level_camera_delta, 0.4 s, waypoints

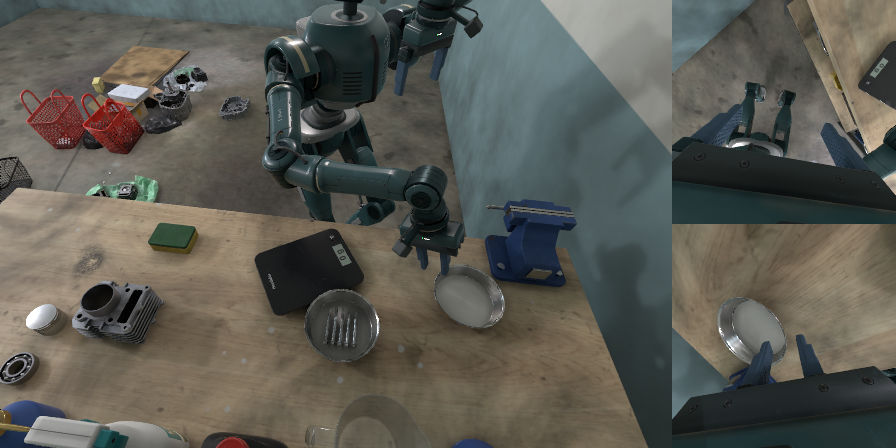R 231 578 355, 30 94 -16, -79 34 50, 34. L 199 359 707, 0 100 0, -78 0 -62, 110. Camera 664, 3 78 62, 100 -4 0

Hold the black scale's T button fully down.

R514539495500501500500 L500500500
